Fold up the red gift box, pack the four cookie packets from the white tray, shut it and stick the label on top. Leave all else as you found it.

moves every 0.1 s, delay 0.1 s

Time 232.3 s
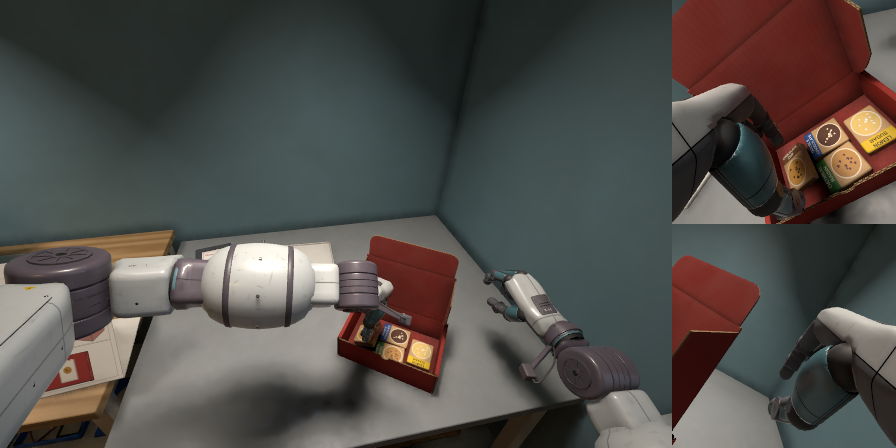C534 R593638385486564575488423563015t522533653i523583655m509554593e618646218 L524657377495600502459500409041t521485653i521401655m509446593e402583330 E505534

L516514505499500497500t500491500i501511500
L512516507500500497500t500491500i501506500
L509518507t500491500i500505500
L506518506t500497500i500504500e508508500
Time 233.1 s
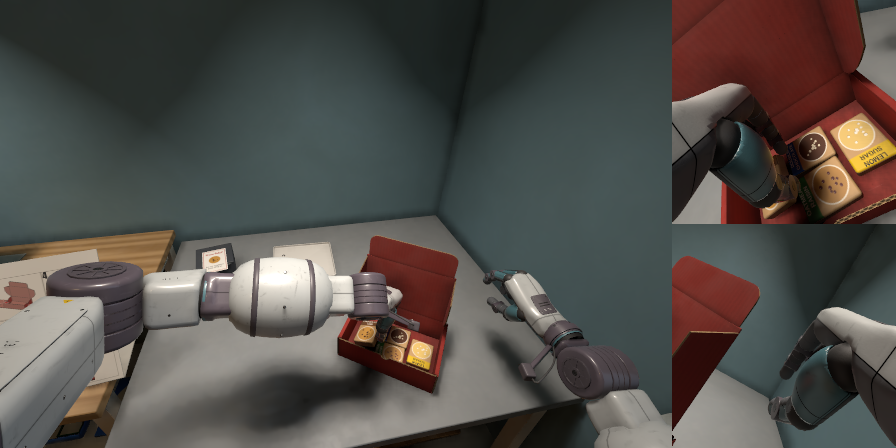C534 R593638385486564575488423563015t522533653i523583655m509554593e618646218 L533670382500600500459500409017t521468653i523416654m509446593e411590331 E505534

L499514500t501494499i501505499m500500498
L498513500t501500500i500499500m501500500
L496508502t500502500m500500501
L493504504
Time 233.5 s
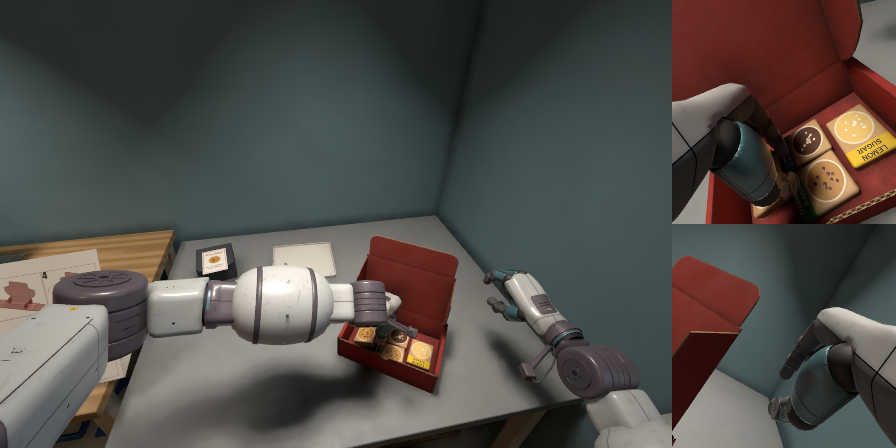C534 R593638385486564575488423563015t522533653i523583655m509554593e618646218 L532676382500600500459500409014t522466653i523418654m509446592e412593330 E505534

L491501505e494496500
L491501504e494495500
L496496502
L502490499
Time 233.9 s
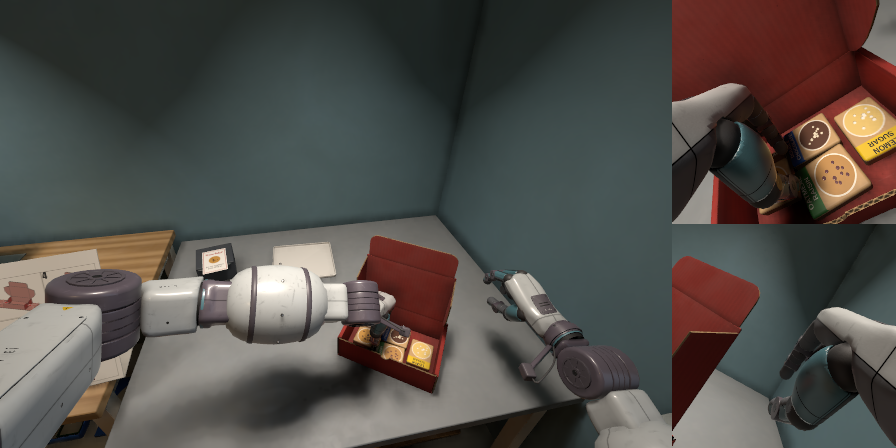C534 R593638385486564576488423563015t522533653i523583655m509554593e619646218 L529677384500600500459500409017t522468653i523416654m508446593e410593329 E505534

L504481495
L504476493
L502481495
hold
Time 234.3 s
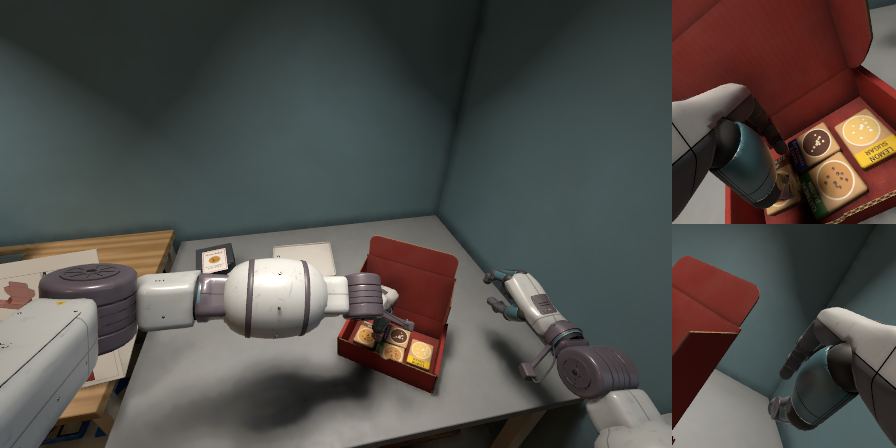C534 R593638385486564576488423563015t522533653i523583655m509554593e618646218 L530669382500600500459500409017t522468653i523416654m508446593e409590330 E505534

L500500499
L500500500
hold
Re495503500
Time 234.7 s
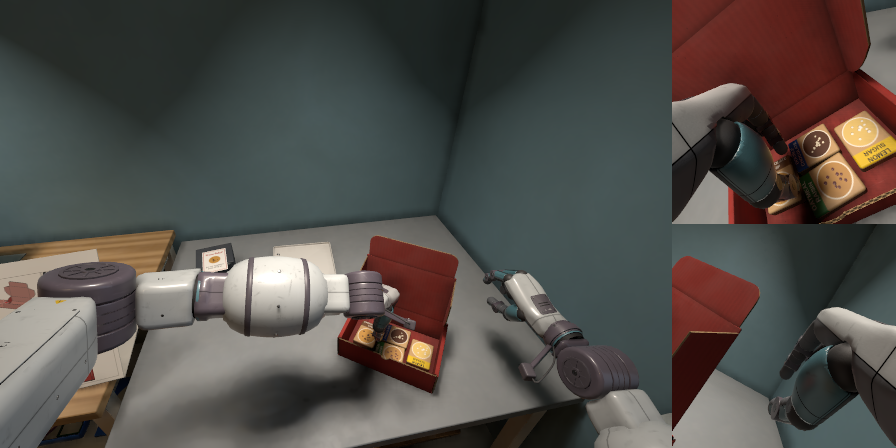C534 R593638385486564576488423563015t522533653i523583655m509554593e618646218 L530668382500600500459500409017t522468653i523416654m508446593e408590330 E505534

Re486509501
Re478514502
Re473516503
R499500500e469516504
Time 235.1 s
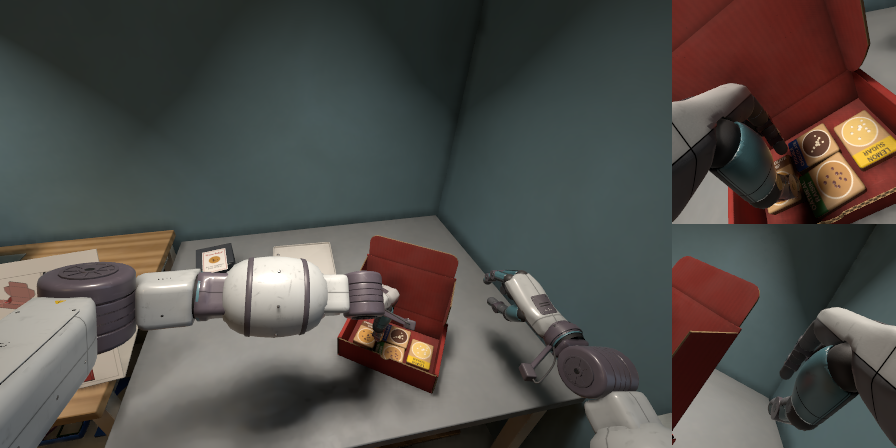C534 R593638385486564575488423563015t522533653i523583655m509554593e614649218 L530668381500600500459500409017t522468653i523416654m508446593e408590330 E505534

Re466517506
R500500500500500500500e463517507
Re460517509
Re458515511
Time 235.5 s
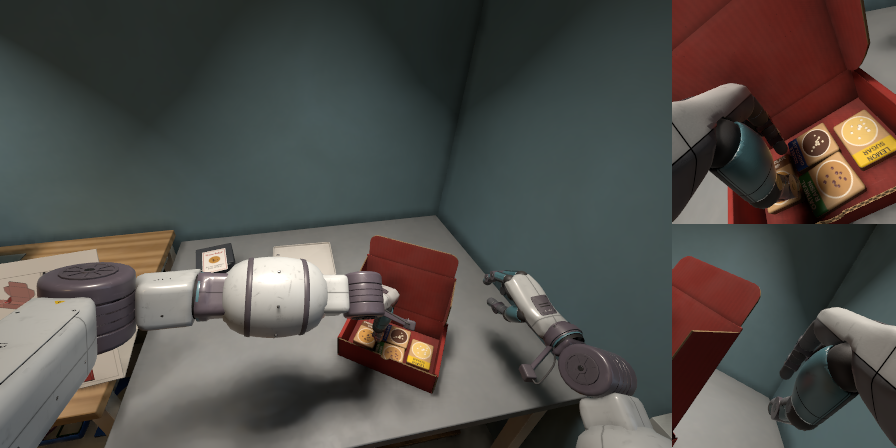C534 R593638385486564575488423563015t522533653i523583655m509554593e601655220 L530668381500600500459500409017t522468653i523416654m508446593e408590330 E505534

R499501499e457514512
R499501499500500500500e455513514
Re460510514
hold
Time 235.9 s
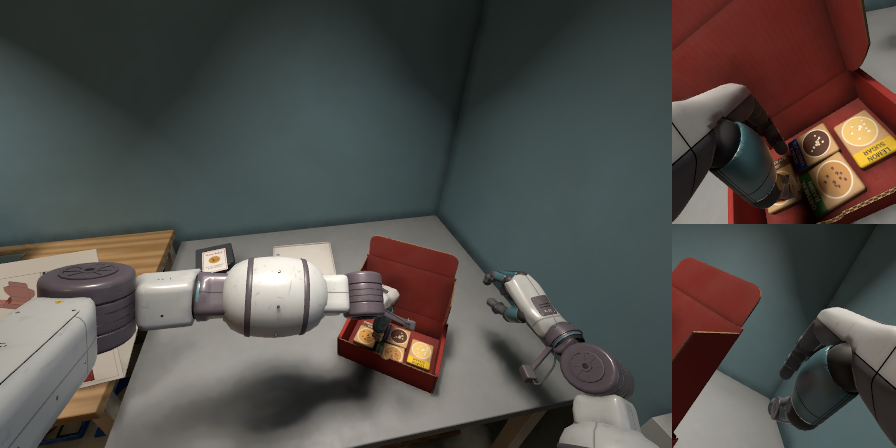C534 R593638385486564576489423563015t522533653i523583655m509554593e584661225 L530668381500600500459500409017t522468653i523416654m508446593e408590330 E505534

R500501500e491501504
Re497500501
hold
hold
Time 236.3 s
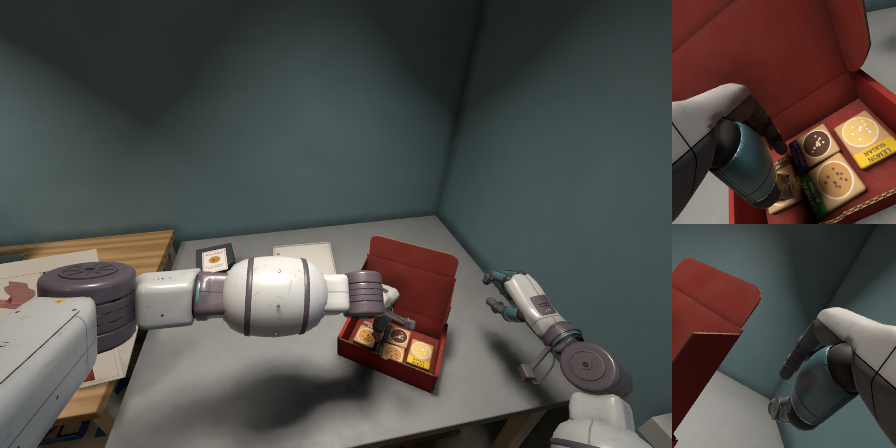C534 R593638385486564576489423563015t522533653i523583655m509554593e577663227 L530668382500600500459500409017t522468653i523416654m508446593e408590330 E505534

R500500500499499500500i500499500 L500497500i500499500
R501498499494496498500t500497500i499503500e524494503 L501479499t500499500e498487505
R502496498488493496500t500494500i499506500e546488506 L501458499t500495499i500503499m500500498e495476508
R503495498484491495500t500491500i499510500 L502445499t500499500i499500500m500500499e494471508
